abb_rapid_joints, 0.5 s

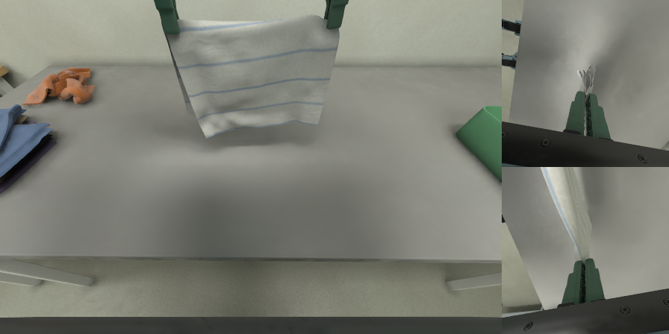R joints 157 12 -96 56 -69 112 -52, 590 -128 288, 1 -11 -99, 99 11 0, 4. L joints 152 17 -84 65 110 -113 -30, 562 115 289, -1 -1 -100, 99 11 -1, 5. Torso joints 278. Base. Head 0 52. Camera 228 0 372, 62 0 -78, 0 -100 0
T_ROB_R: MoveAbsJ [157.1,12.2,-96.0,55.6,-69.2,112.0,-52.3], vmax, fine, tool0;
T_ROB_R: g_MoveTo 3.6;
T_ROB_L: MoveAbsJ [152.4,17.1,-83.8,64.7,109.6,-113.4,-30.5], vmax, fine, tool0;
T_ROB_L: g_MoveTo 5.3;
Set_torso [277.9];
Set_base [0.0,0.0,0.0];
Set_head [0.0,51.5];

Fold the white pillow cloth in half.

T_ROB_R: MoveAbsJ [158.0,13.7,-95.5,59.5,-67.2,112.1,-42.7], vmax, fine, tool0;
T_ROB_R: g_MoveTo 2.5;
T_ROB_L: MoveAbsJ [152.1,16.0,-83.3,60.3,107.4,-114.3,-40.4], vmax, fine, tool0;
T_ROB_L: g_MoveTo 4.4;
Set_base [-0.1,0.0,0.0];
